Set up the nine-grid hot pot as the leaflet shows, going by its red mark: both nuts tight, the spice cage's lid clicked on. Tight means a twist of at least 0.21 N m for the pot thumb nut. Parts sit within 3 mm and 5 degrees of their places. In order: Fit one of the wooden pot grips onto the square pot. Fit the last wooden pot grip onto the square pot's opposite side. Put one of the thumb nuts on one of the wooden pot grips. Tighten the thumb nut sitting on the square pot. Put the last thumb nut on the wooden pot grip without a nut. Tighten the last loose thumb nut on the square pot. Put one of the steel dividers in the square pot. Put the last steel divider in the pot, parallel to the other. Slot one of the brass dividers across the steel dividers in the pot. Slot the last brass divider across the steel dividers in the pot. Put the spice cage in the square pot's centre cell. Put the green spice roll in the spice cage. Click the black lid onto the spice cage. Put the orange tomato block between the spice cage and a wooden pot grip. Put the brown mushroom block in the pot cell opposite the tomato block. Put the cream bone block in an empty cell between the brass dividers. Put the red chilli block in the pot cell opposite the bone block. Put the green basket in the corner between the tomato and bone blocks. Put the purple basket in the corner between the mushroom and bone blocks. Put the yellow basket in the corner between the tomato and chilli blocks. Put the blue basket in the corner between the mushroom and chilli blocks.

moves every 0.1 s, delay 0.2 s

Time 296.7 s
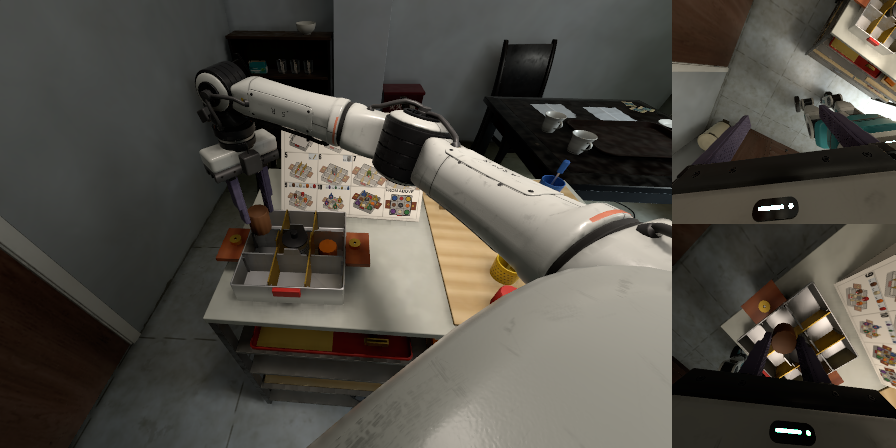C545 R453603365500600500574500567047e521545335 L398520235500600500582500557128e401483167 E466545

R499532499
R500534500
R500533500
R500529500
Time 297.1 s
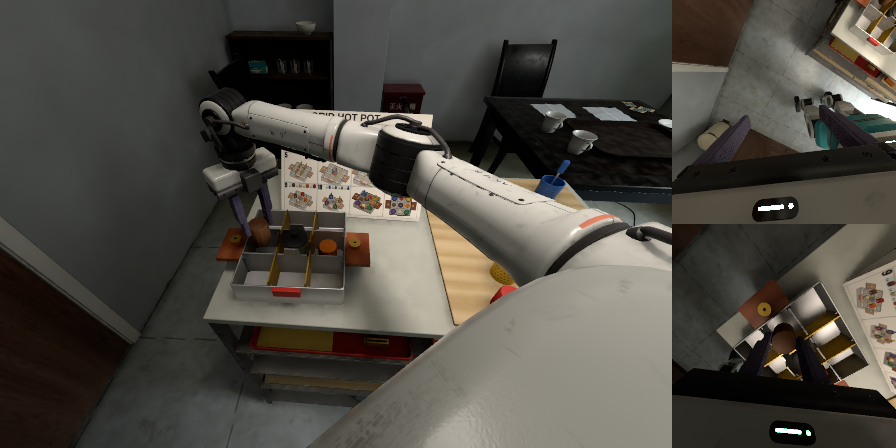C545 R452616364500600500574500567047e520551334 L398520235500600500582500557128e401483167 E466545

R500523500
R500515500
R500509500
hold
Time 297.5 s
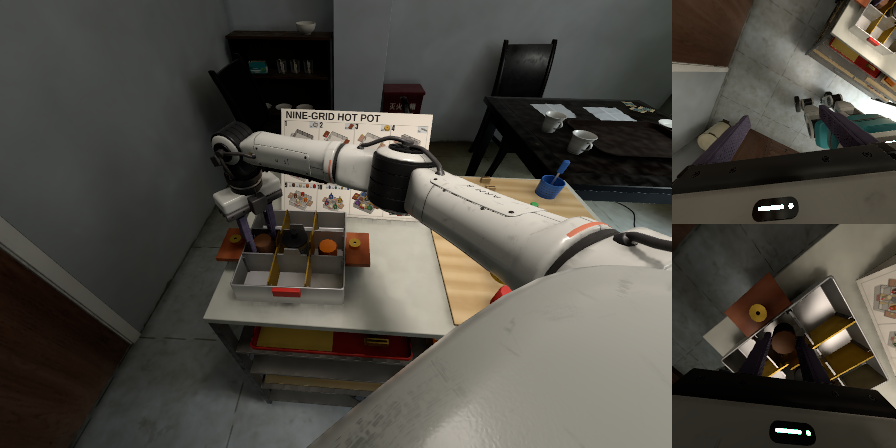C545 R452628364500600500574500567047e520556332 L398520235500600500582500557128e401483166 E466545

hold
hold
R500500500500500500515
R500500500500500500506
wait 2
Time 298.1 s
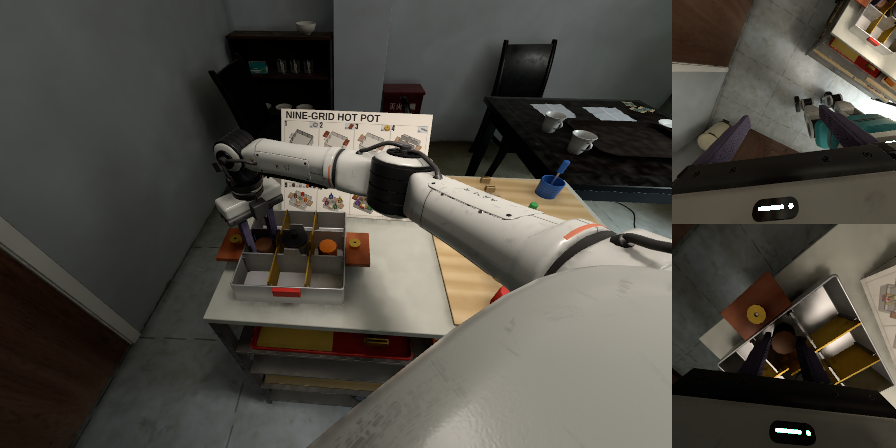C545 R452629364500600500574500567047e519556332 L398520235500600500582500557128e401483167 E466545

hold
hold
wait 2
R500493500
R500483500
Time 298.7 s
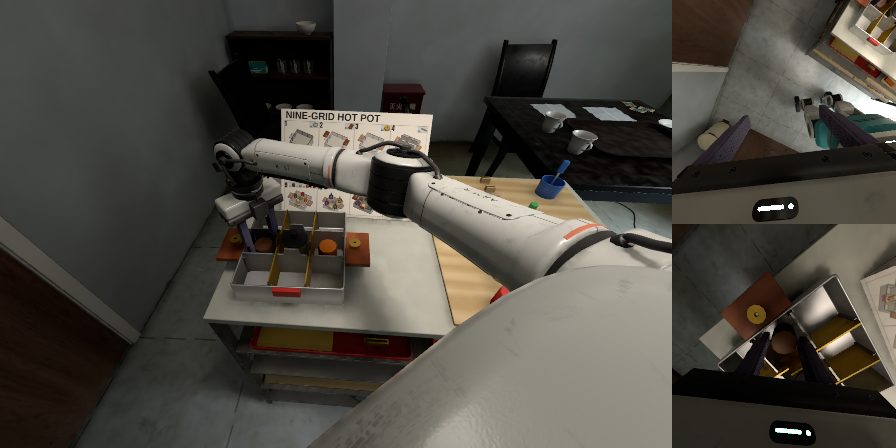C545 R452629364500600500574500567053e519556332 L398520235500600500582500557128e401483167 E466545

R500469500
R502459500499500500517
R509459499
R517466498
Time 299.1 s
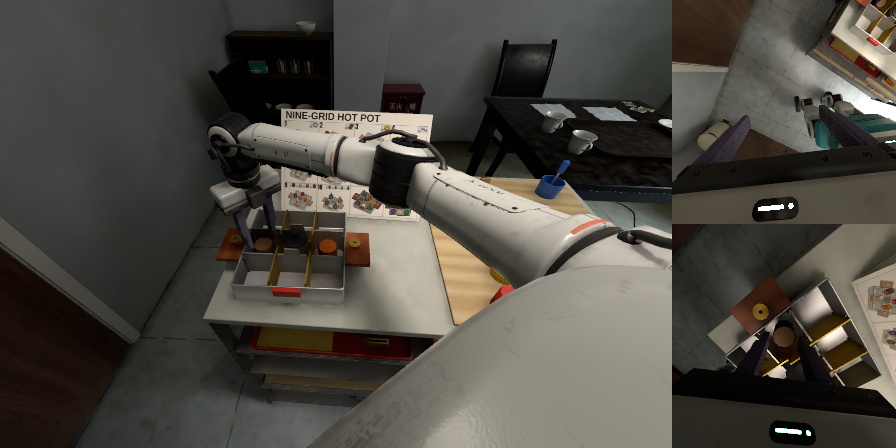C545 R452617364500600500574500567053e521551334 L398520235500600500582500557128e401483167 E466545

R531479496500500499500
R543491494
R549497494
R551499494
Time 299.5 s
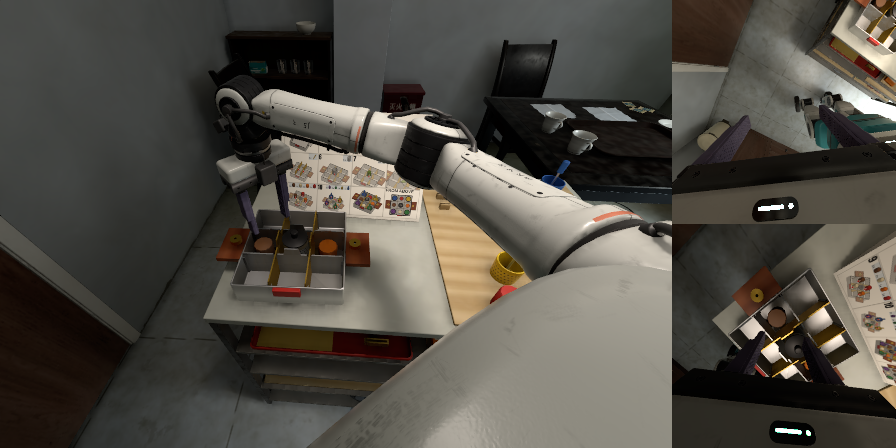C545 R465606363500600501574500567070e536548339 L398520235500600500582500557128e401483167 E466545

R552499493499501500500
R552499493
R552499493
R552500493
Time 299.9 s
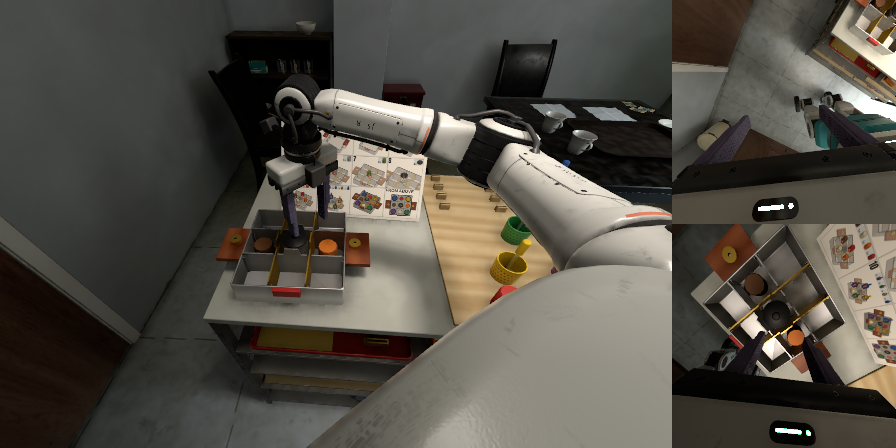C545 R488605360499600501575500566070e560549339 L398520235500600500582500557128e401483167 E466545

R552499494
R552499493
R551499493499501499500
R551499494
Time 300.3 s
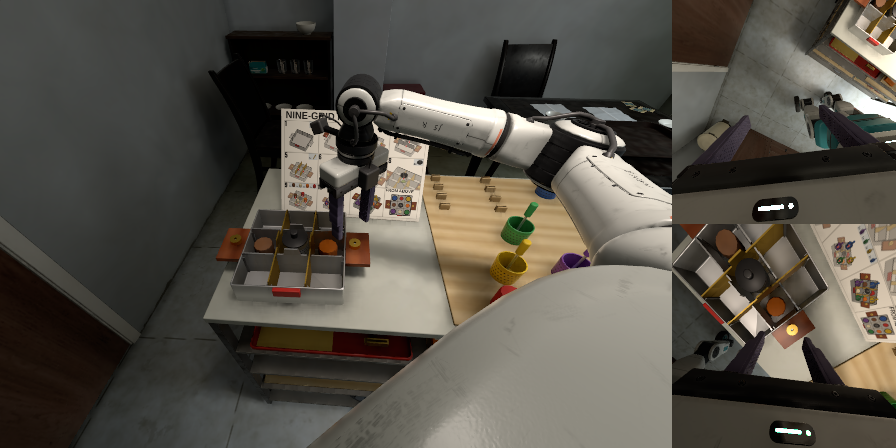C545 R511605357499600501575500566070e582547333 L398520235500600500582500557128e401483167 E466545

R552499494
R551499493
R551499493
R551498494
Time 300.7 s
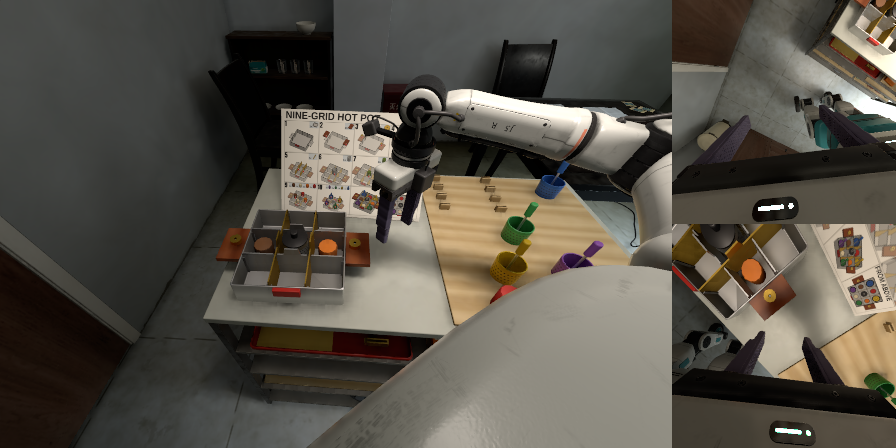C545 R534604354500600500575500566070e601541321 L398520235500600500582500557128e401483167 E466545

R551498494
R551499494500501500500
R551499493
R551498493
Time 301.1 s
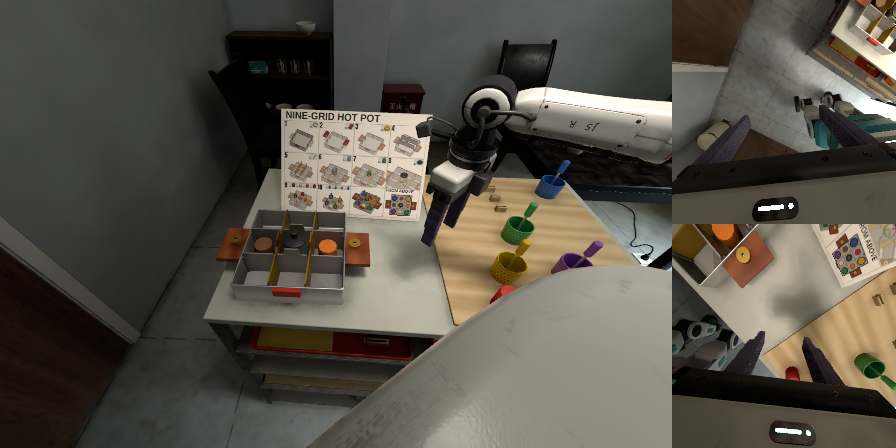C545 R557603351500600500576500565070e616532304 L398520235500600500582500557128e401483167 E466545

R552498494
R552499494e511487466
R551499494
R551499494500501499500
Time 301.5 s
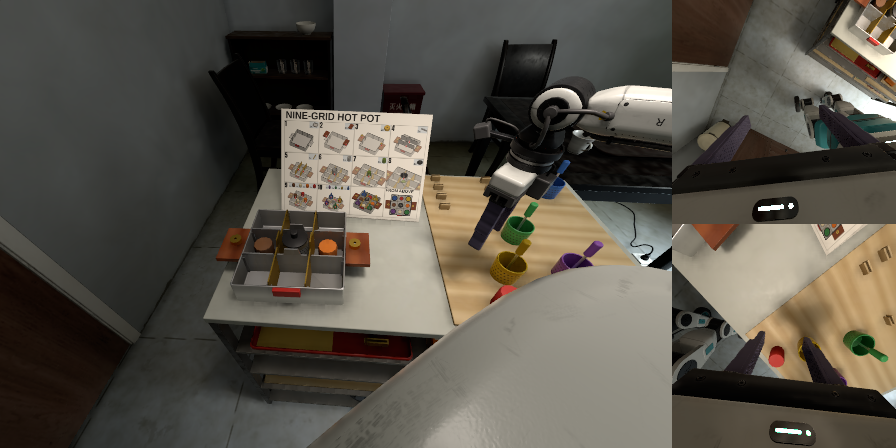C545 R580603348499600500576500565070e623524287 L398521235500600500582500557128e401483167 E466545

R551499493
R551500493
R551500494e503499480
R552500494
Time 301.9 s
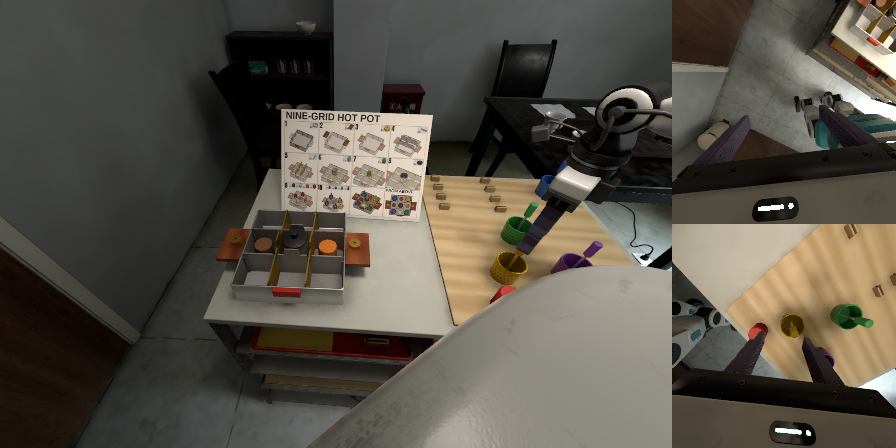C545 R603603345500600500576500564070e625519275 L398521235500600500582500557128e401484167 E466545

R551500494
R551500493
R551500493500501499500
R551501494
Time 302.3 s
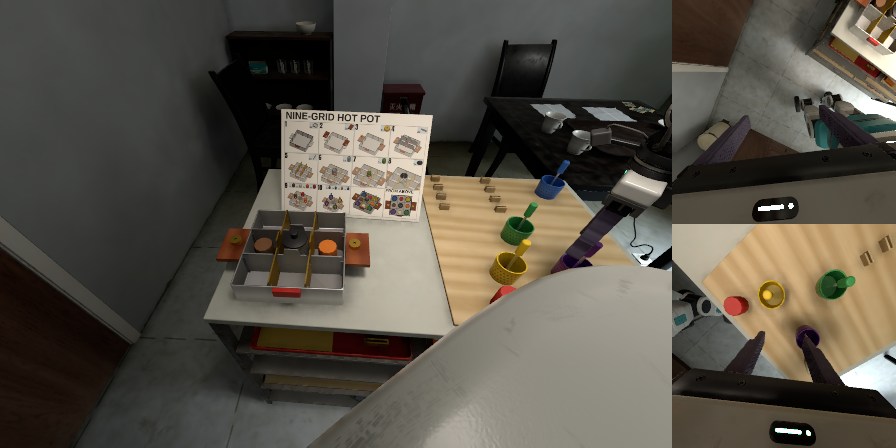C545 R626603343500600500576500564070e625520269 L398521235500600500582500557128e401484166 E466545

R549503494e502509502
R547504494
R542506495
R537507496500501499500
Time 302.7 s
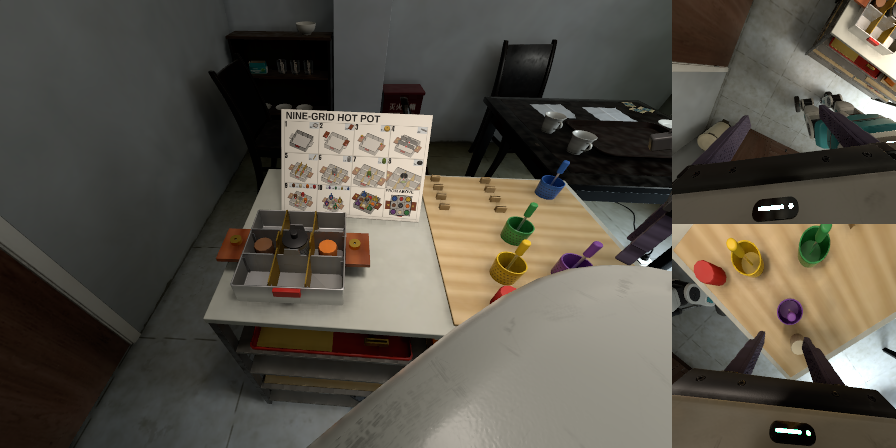C545 R646604340499600500577501564070e626521269 L398521235500600500582500557128e401484166 E466545

R526506498
R516504498
R508502499
hold
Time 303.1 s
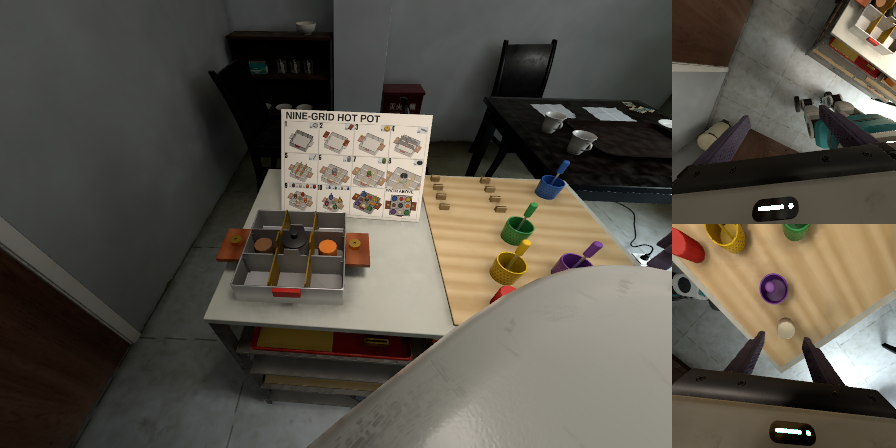C545 R660607338500600500578500563070e626525273 L398521235500600500582500557128e400484166 E466545

hold
hold
R500500500
hold
hold
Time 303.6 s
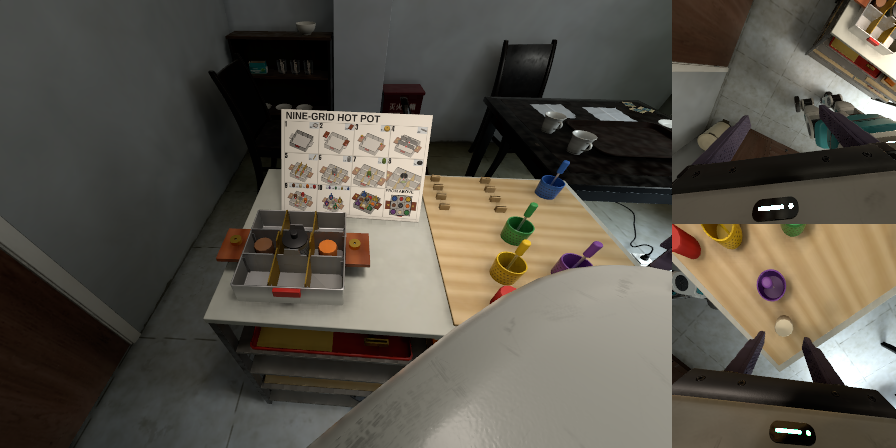C545 R661607338500600500578500563070e626525273 L398521235500600500582500557128e401484166 E466545

R500509500
R499519500
R499529501
R499536501500500501500
R500535501
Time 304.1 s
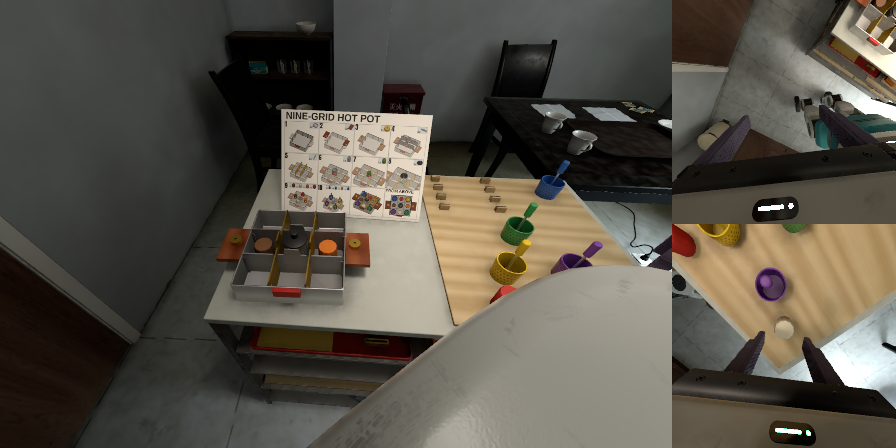C545 R661615338500600500578500563070e626527275 L398521235500600500582500557128e401484166 E466545

R500530500e500514506
R500520500
R500510500
R500504500
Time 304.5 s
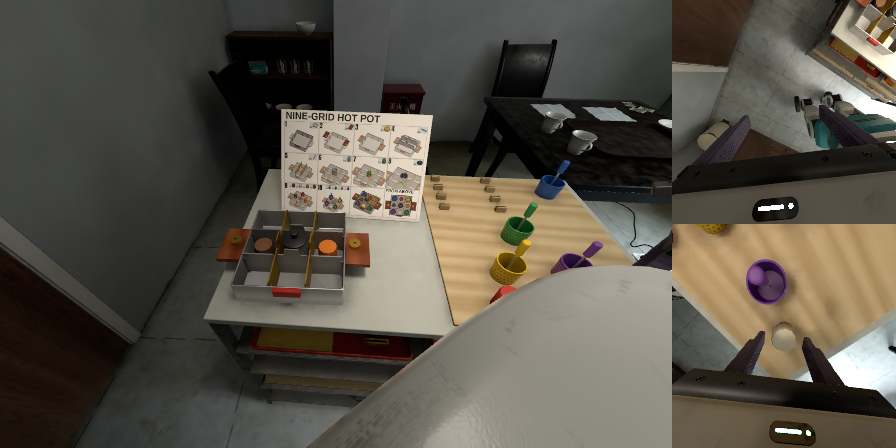C545 R661628339499600500578501563070e626533278 L398521235500600500582500557128e400484166 E466545

hold
hold
R500500500500500500463
hold
hold
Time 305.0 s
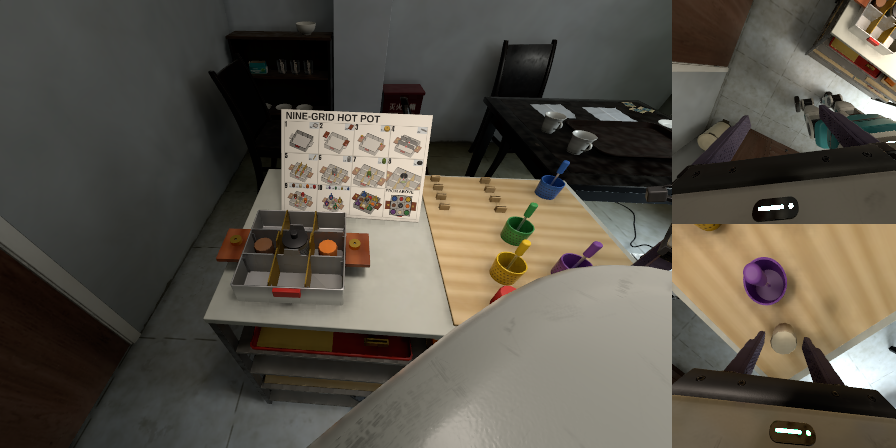C545 R661629339499600500578501563070e626533279 L398521235500600500582500557128e401484166 E466545

hold
hold
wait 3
R500492500
R500481500
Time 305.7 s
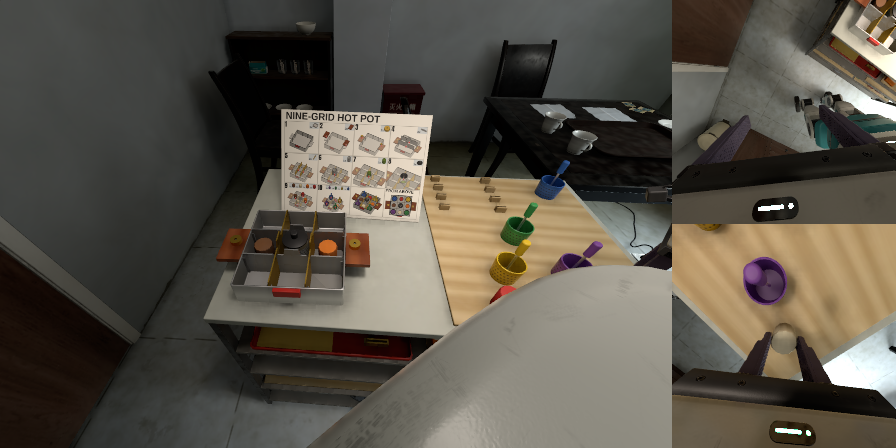C545 R661629339499600500578501563047e626533279 L398521235500600500582500557128e401484166 E466545

R500467499
R500456499
R500449500
R499448500e499486492
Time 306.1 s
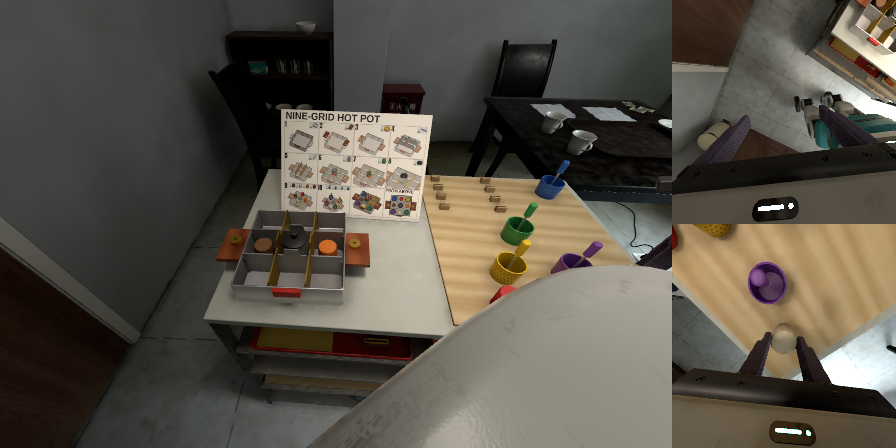C545 R661618339500600500578500563047e626528275 L398521235500600500582500557128e401484166 E466545

R495453500
R488460500
R474473501
R460487501
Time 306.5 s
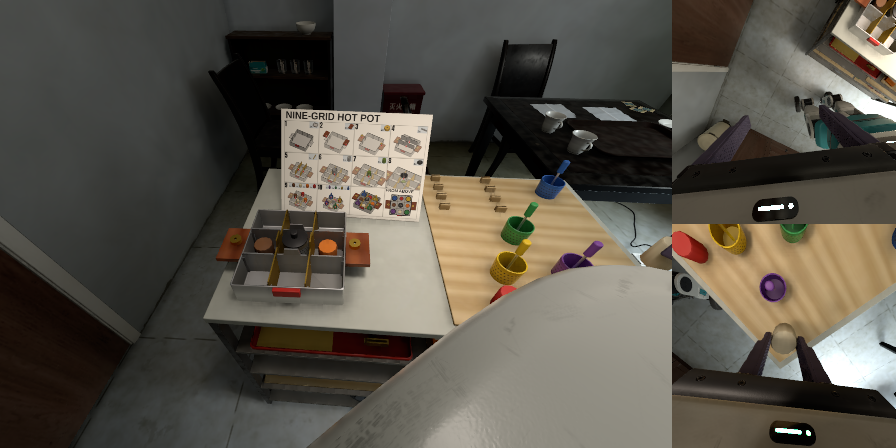C545 R660598339500600500578500563047e626522272 L398520235500600500582500557128e401483167 E466545

R452496501500499500500
R448499501e500497490
R447501501
R447502502
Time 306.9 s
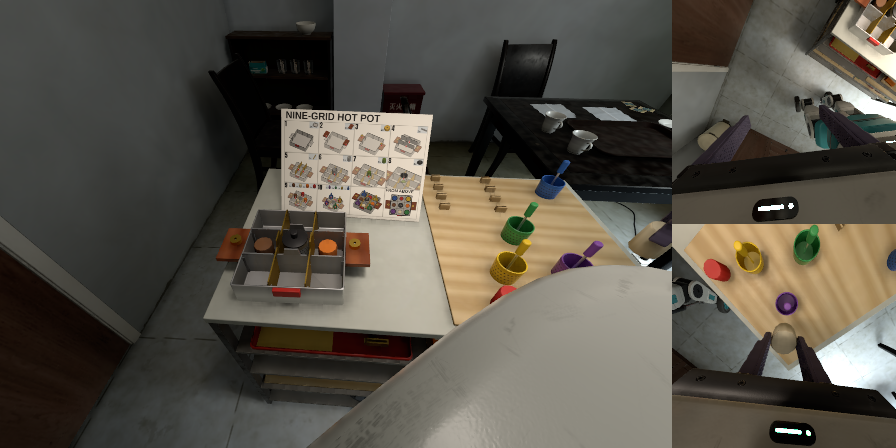C545 R641590339501600500577499564047e625516265 L398520235500600500582500557128e401483167 E466545

R446501502
R446501501500499501500
R447501501e500501509
R447501502e500504515
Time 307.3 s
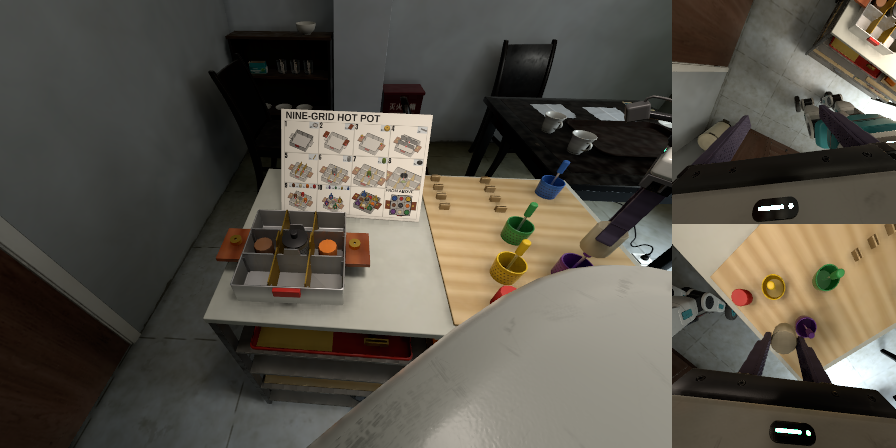C545 R617591340501600500577499564047e624514266 L398521235500600500582500557128e401483167 E466545

R447501502e500504517
R447502501
R447502501500499501500
R447502502
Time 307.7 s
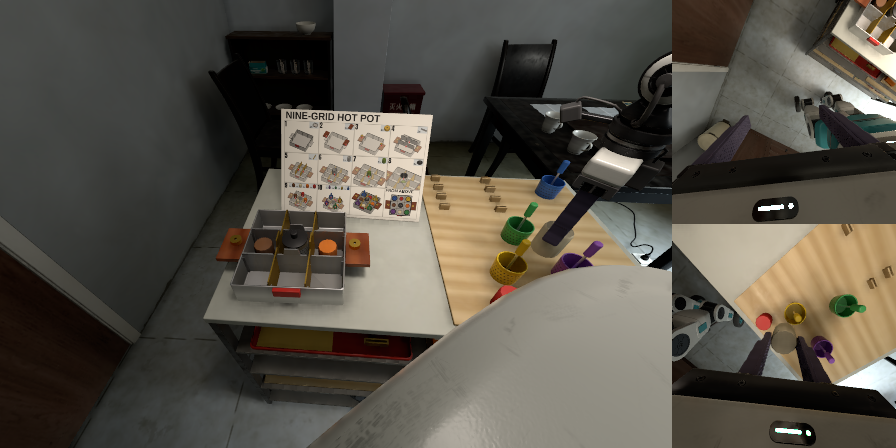C545 R594591340501600500576499564047e624516273 L398521235500600500582500557128e401483166 E466545

R447503502
R447503501
R448504501
R448504501500499501500
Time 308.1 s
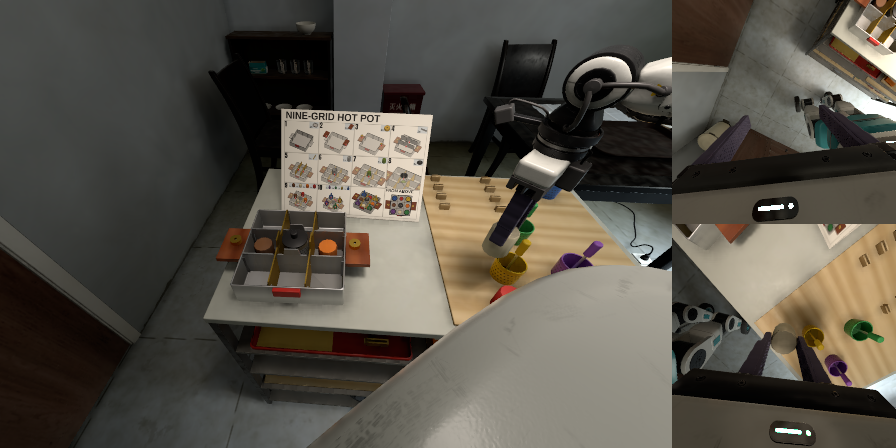C545 R570593341501600500576499565047e621520289 L398521235500600500582500557128e401483167 E466545

R447504502
R447505502
R447505501
R447505501500499500500e457535544
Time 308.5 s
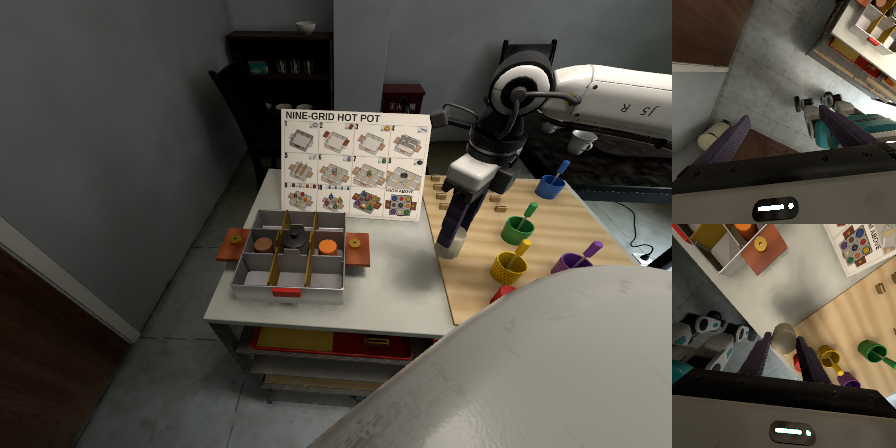C545 R546594341500600500575500566047e611534310 L398520235500600500582500557128e401483166 E466545

R447505502e453529539
R447504502
R447505501e451517528
R447505500e451506524
